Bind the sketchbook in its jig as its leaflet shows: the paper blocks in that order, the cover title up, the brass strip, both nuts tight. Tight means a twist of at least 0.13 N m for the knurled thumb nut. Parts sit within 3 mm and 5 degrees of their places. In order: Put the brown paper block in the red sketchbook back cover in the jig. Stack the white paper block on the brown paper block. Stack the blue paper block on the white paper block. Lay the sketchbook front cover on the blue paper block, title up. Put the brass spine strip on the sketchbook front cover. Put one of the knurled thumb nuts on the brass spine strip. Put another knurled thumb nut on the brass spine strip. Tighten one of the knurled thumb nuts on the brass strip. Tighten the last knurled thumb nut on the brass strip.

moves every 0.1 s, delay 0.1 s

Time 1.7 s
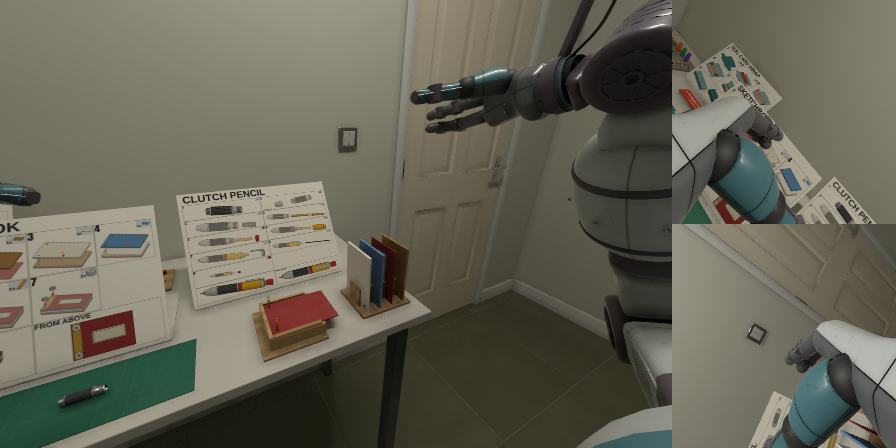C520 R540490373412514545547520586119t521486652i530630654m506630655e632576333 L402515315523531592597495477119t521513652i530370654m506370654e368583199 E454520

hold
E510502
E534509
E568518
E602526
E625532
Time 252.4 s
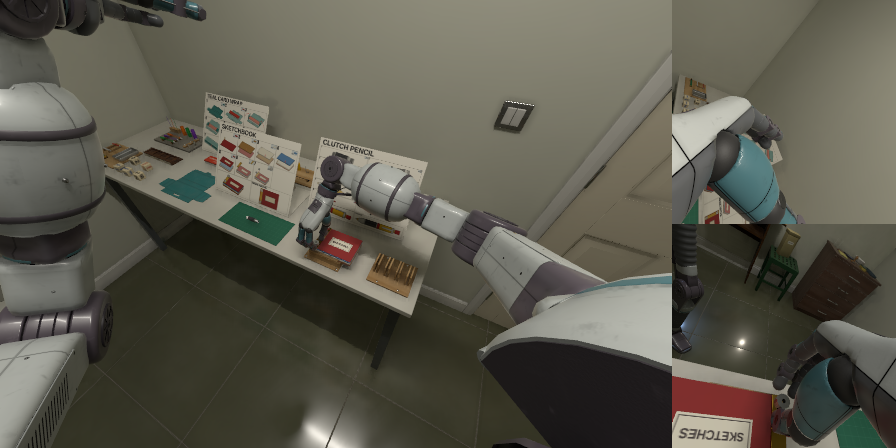C545 R482665392499600500433500426024t521536653i534580654m509581654e580605343 L429513387558531576580495440119t521514652i530370654m506370654e392599288 E478546

R500500500500470498500t500500501m500499500
R500500500
R501501500
hold
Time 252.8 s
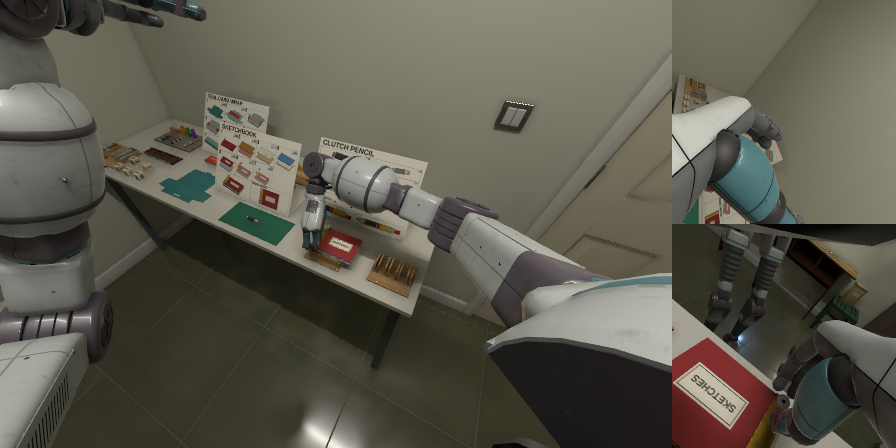C545 R482666392500600500470500405023t521536653i534579655m509580654e568600348 L429513387558530576580495440119t521514652i530370654m506370654e392599288 E478546

R500501500499500500500
hold
hold
Rt500504500i500496500m500497500
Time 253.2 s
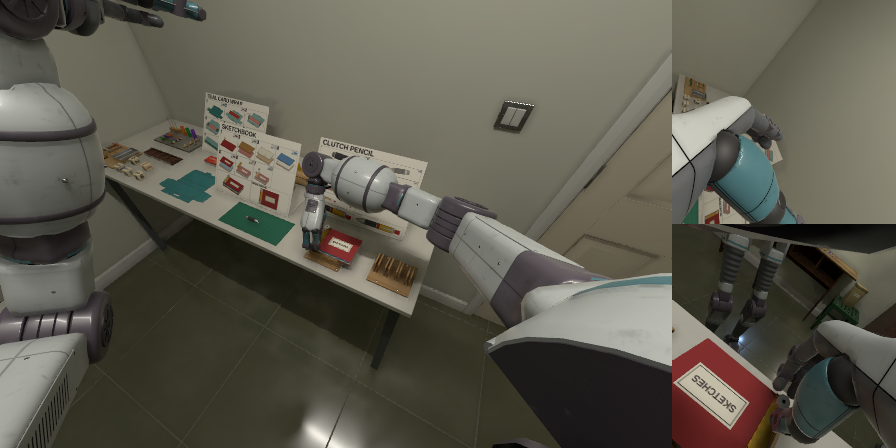C545 R482665392500600499470500405022t521537653i534579655m509580654e567600348 L429513387558530576580495440119t521514652i530370654m506370654e391600288 E478546

R500502501500501500500t500506500i500494500m500495500
Ri500494500
R500502500500501500500t500507499i500494499m500495500
Rt500507500i500494500m500499500
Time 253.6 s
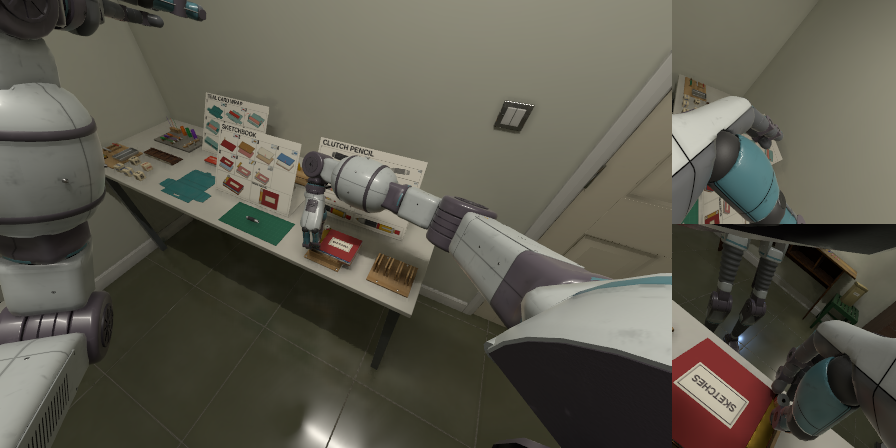C545 R482665392500600500469500405015t521540654i534574655m509576654e567600348 L429513387558530575580495440119t521514652i530370654m506370654e391600288 E478546

R500502500500501500500t500502500i500499500
Rt501512496i499495498m499495498
R500502500499501500500t503523491i498490495m499490495
R500502500499501501500t504530487i497486494m499486493
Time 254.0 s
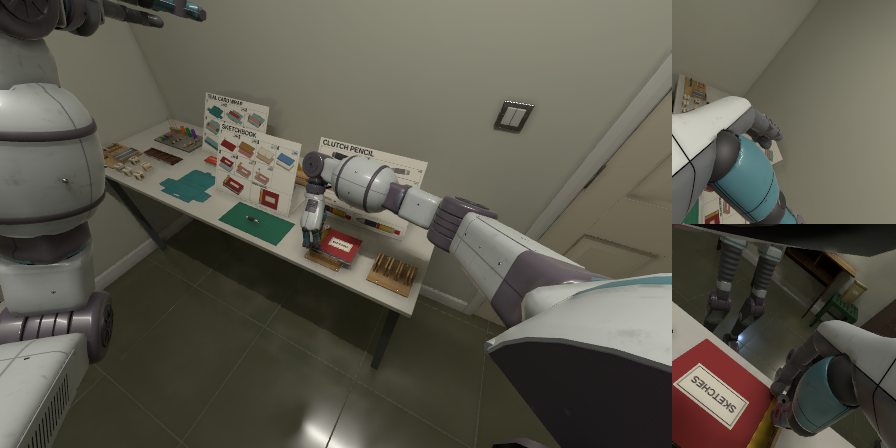C545 R482665392501600500469500405010t521542654i534572655m509574654e568600348 L429513387558530575580495440119t521514652i530370654m506370654e391600288 E478546

R500501500500503501500t504529489
R500501499500507500500i497487495
R500501499500513500500
R500501499500516500500
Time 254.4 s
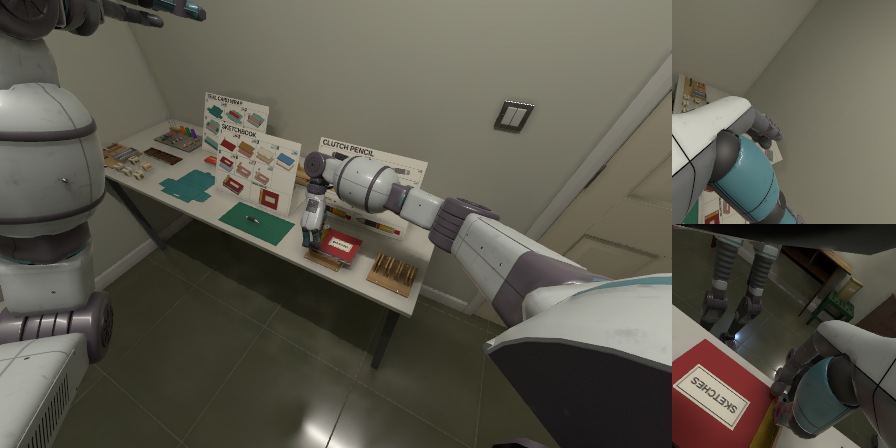C545 R482666392501600500462500407008t520544653i534570654m509573654e570601347 L429513387558530575580495440119t521514652i530370654m506370654e391599288 E478546

R500501499500516501500t505528489
R500501499500516501500
R500501500499517501500
R499501499499517501500
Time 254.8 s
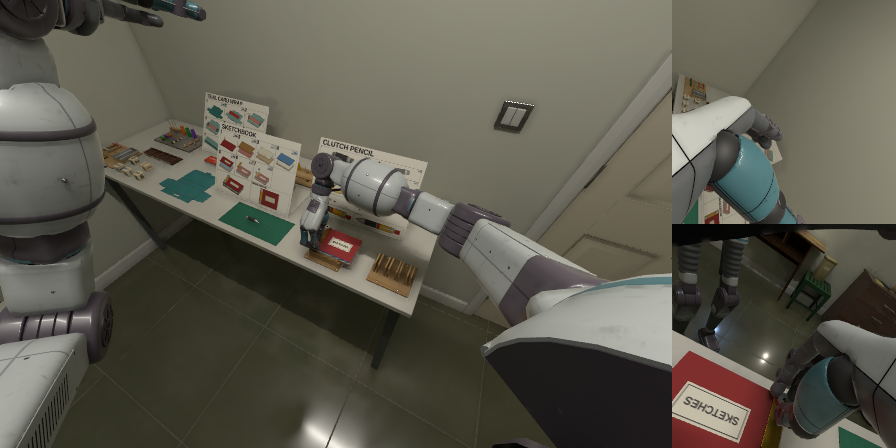C545 R482666392501600500445500416007t518544653i534570654m509574654e575603345 L429513387558530575580495440119t521514652i530370654m506370654e391599288 E478546

R499501499500516500500t509528490m499486494
R499501499500516500500
R499501500500517501500e517502493
R499501499500517501500t511527490m499485494
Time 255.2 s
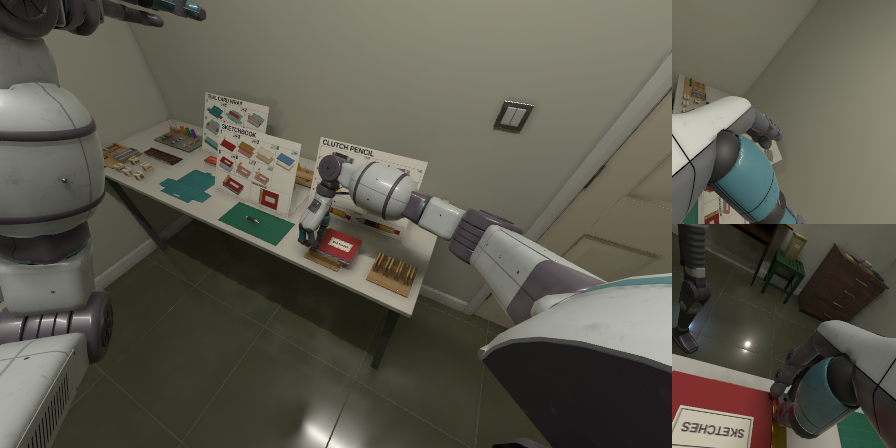C545 R482666392501600499426500433006t517545652i534569653m508575654e583605342 L429513387558530575580495440119t521514652i530370654m506370654e391600288 E478546

R499501500500516501500
R498501500500516501500
R498501500500517501500
R498501500500517500500t511527489m500485493
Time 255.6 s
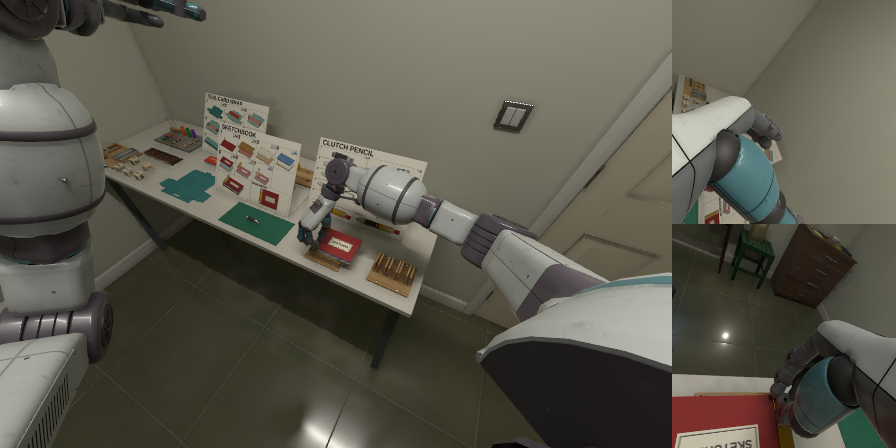C545 R482666392501600499414500448006t517545653i534568653m508574654e587606340 L429513387558530575580495440119t521514652i530370654m506370654e391600288 E478546

R498501500500517500500
R498501500501516501500
R499500500501516501500
hold
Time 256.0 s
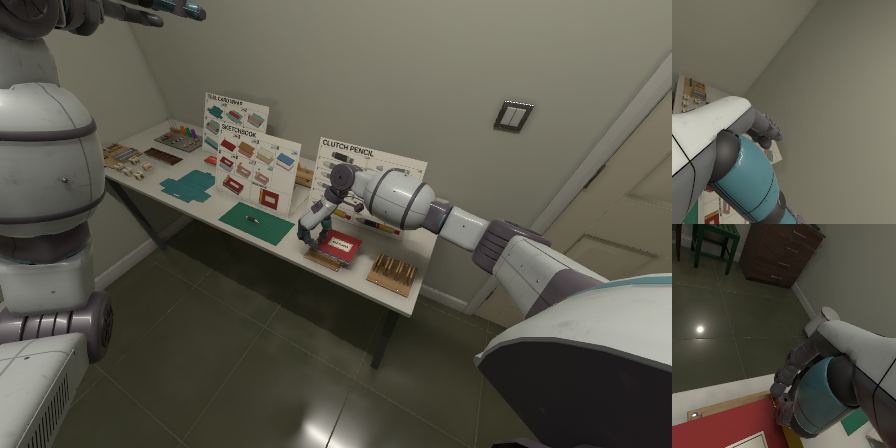C545 R482666392501600499405500469006t518545653i534568653m508574654e593607336 L429513387558530575580495440119t521514652i530370654m506370654e391599288 E478546

R498500501500505500500
hold
Rt511527489
hold
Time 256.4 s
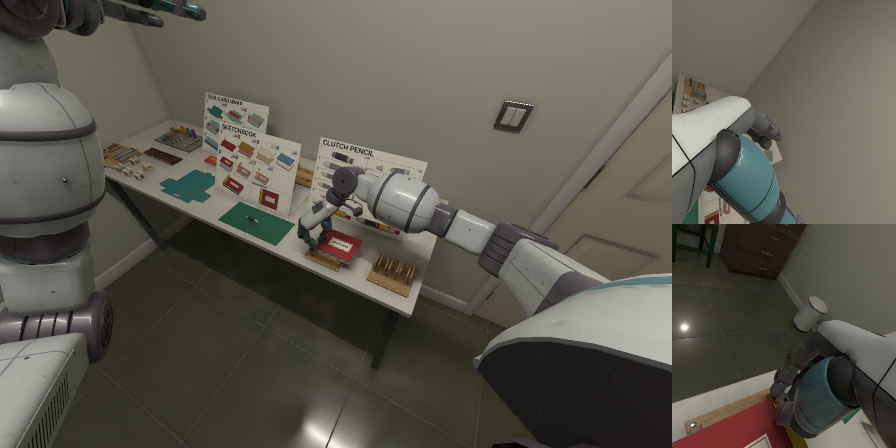C545 R482666391501600499403500478006t519545653i534568653m508574654e595608335 L429513387558530576580495440119t521514652i530370654m506370654e391599288 E478546

R499500501500500501500t506514496i498495498m500492497
R499501501500499500500t499500500i500499500m500499500
R499501501500498500500t499500500i500501500m500501500
R499501501500498500500t499500500
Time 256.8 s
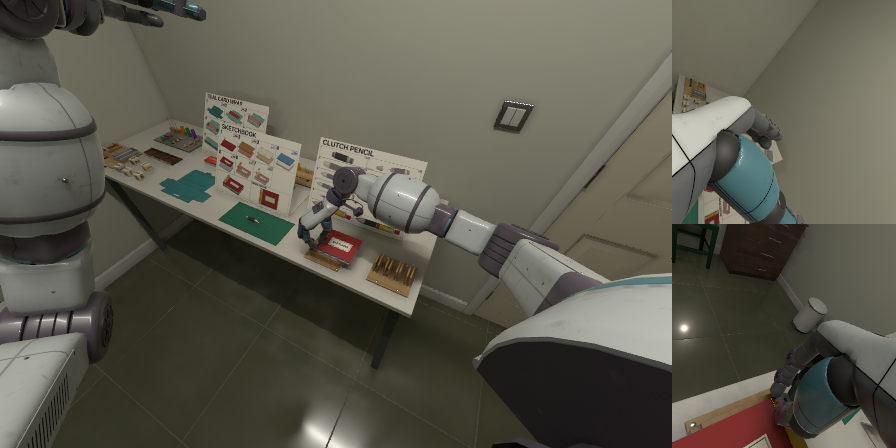C545 R482666391500600499403500477007t519544653i534569654m508575654e595608335 L429513387558530576580495440119t521514652i530370654m506370654e391599288 E478546

R499501501500498500500t500500499i500502500m500501500
R499500501500498500500m500501500
R500500501500488500500t501496499i500505500m500506500
R500499501500471500500t502494500i500509500m500507500
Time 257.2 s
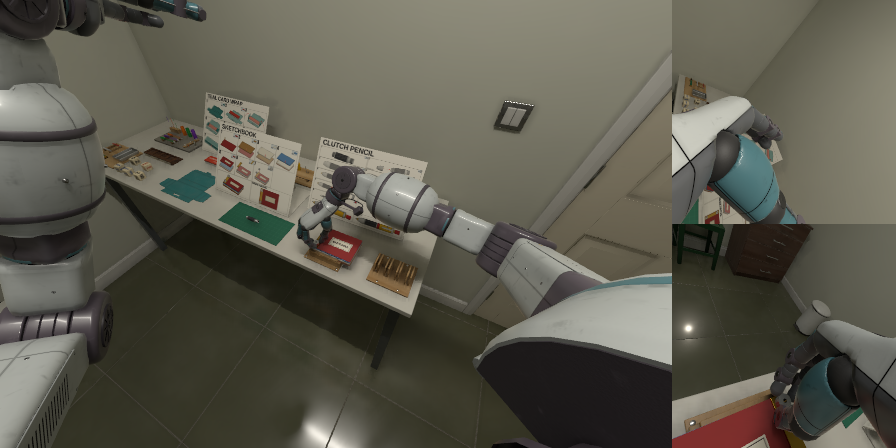C545 R482666391500600499403500474012t518541653i535571654m508576654e594608335 L429513387558530576580495440119t521514652i530370654m506370654e391600288 E478546

R499498501500458500500t503494500i500510500m501506500
R498498501500453499500t502497501i499506501m501501500
R498500501500452499500t501500501i499501501m501498500
R499501501499452499500m500497500e451483523
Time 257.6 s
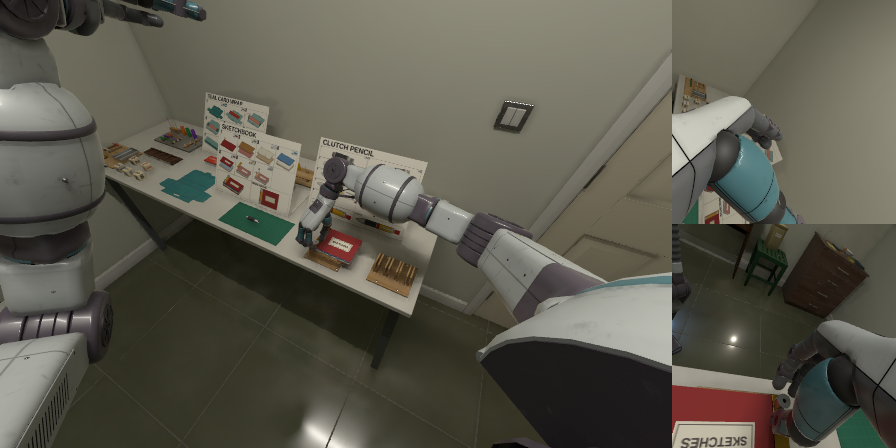C545 R482666392499600500427500431026t521536653i535581654m509583654e582605342 L429513387558531576580495440119t521514652i530370654m506370654e391599288 E478546

R500501501499462498500
R499501500499479498500
hold
hold
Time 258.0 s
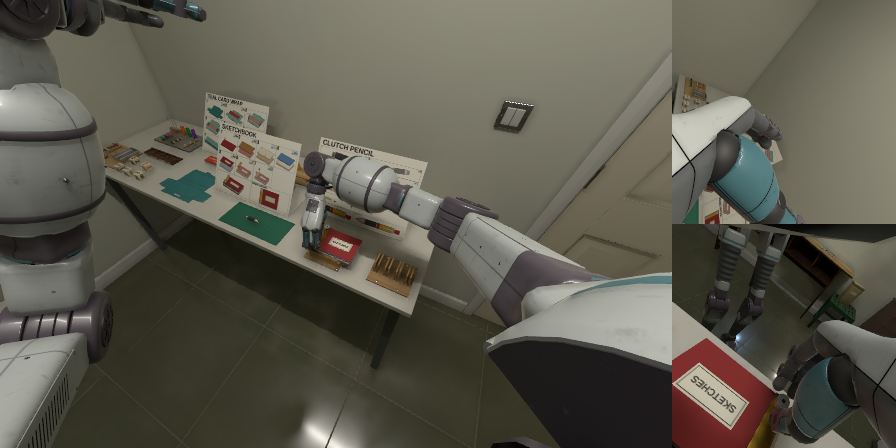C545 R482666392499600500470499405023t522536654i534579655m509580654e568600348 L429513388558530576580495440119t521514652i530370654m506370654e392600288 E478546

hold
R501502500t500503500i500498500m500499500
R500502501500501500500t500506500i500495500m500495500
Ri500495500
